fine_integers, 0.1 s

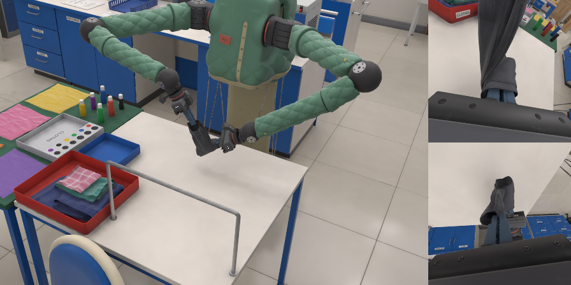R 635 68 233, -15 48 -86, -96 -30 0, 3. L 593 123 105, 25 -83 -50, -92 -36 14, 3. Base. Camera 2056 917 1242, -74 -39 -56, -49 87 4
63453,6850,23263,-22275,16435,6004,327,59251,12287,10520,19182,-11922,9837,349,0,0,0

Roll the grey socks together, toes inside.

63479,6958,23215,-22282,16421,6002,0,59243,11867,10471,19461,-11273,9561,0,1,-3,-2
